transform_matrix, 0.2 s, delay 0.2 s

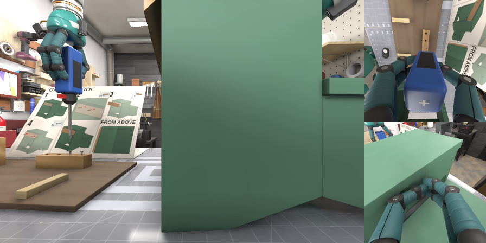R 553 24 1244, 22 85 -47, 97 -25 0, 0, tips 0 -2 142, 12 3 147, -12 1 146. L 407 447 1190, 0 -1 -100, 93 36 -1, 35, tips 0 28 145, 12 -25 147, -12 -25 146. Base. Head 25 0. Camera 189 38 1080, 91 42 0, 42 -91 0
right matrix: 0.119 0.968 0.219 0.553 0.457 -0.250 0.854 0.024 0.882 -0.002 -0.472 1.244; gripper: 0.000; thumb: 0.000 -0.002 0.142; index: 0.012 0.003 0.147; middle: -0.012 0.001 0.146
left matrix: -0.358 0.934 -0.004 0.407 0.934 0.358 -0.010 0.447 -0.008 -0.007 -1.000 1.190; gripper: 0.035; thumb: 0.000 0.028 0.145; index: 0.012 -0.025 0.147; middle: -0.012 -0.025 0.146
base: 0.000 0.000 0.000
head: 0.438 0.000

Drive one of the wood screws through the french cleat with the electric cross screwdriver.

right matrix: 0.117 0.970 0.215 0.551 0.458 -0.245 0.854 0.027 0.881 -0.001 -0.473 1.244; thumb: 0.000 -0.005 0.143; index: 0.012 -0.001 0.145; middle: -0.012 0.000 0.145
left matrix: -0.358 0.934 -0.009 0.408 0.934 0.358 -0.012 0.445 -0.008 -0.013 -1.000 1.187; gripper: 0.021; thumb: 0.000 -0.008 0.128; index: 0.012 0.006 0.134; middle: -0.012 0.005 0.134
head: 0.436 0.001
